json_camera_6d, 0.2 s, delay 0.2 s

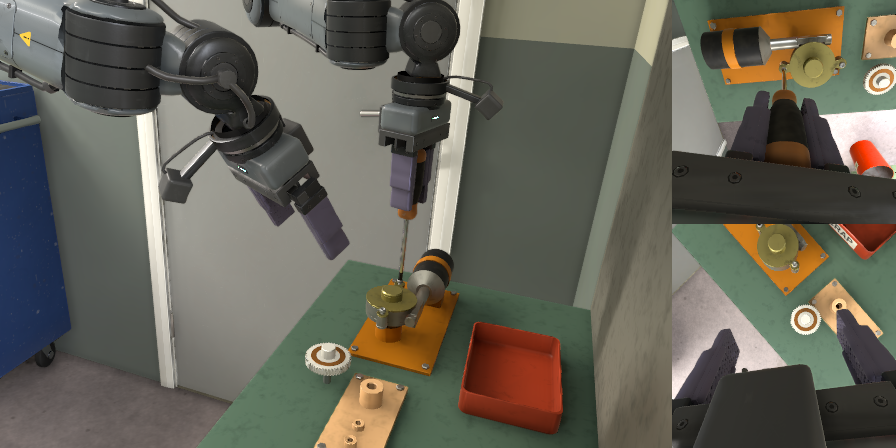R -33 3 643, 37 68 63, 61 34 -72, 94. L 96 -37 763, -4 92 40, -59 30 -75, 28. Base. Camera 461, 5 -92 -40
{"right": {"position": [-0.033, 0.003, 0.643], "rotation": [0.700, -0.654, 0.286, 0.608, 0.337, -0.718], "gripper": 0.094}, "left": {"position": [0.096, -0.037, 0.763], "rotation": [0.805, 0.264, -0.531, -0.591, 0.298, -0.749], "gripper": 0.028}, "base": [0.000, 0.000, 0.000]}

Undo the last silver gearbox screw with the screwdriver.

{"right": {"position": [-0.033, 0.003, 0.643], "rotation": [0.699, -0.656, 0.285, 0.609, 0.337, -0.718], "gripper": 0.094}, "left": {"position": [0.095, -0.041, 0.762], "rotation": [0.593, 0.344, -0.728, -0.804, 0.210, -0.556], "gripper": 0.000}, "base": [0.000, 0.000, 0.000]}
